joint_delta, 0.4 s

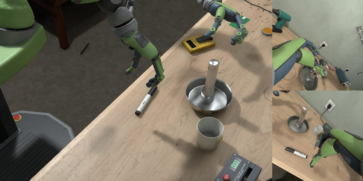R joints -48 56 -9 75 -41 46 59, 627 202 164, -9 -10 -99, 99 11 -10, 60, tips 15 2 146, 23 77 144, 6 78 144. L joints 58 50 33 76 -118 -49 136, 742 469 191, 31 -94 -16, -95 -31 0, 69, tips 15 1 145, 24 -83 144, 6 -84 144. Torso joints 517. Camera 1082 -390 904, -42 53 -73, 79 61 -2

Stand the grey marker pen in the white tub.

R481640520359518534495499t500501500i500501500m500500500 L500500500500500500500501t500501500i500500500m500501500
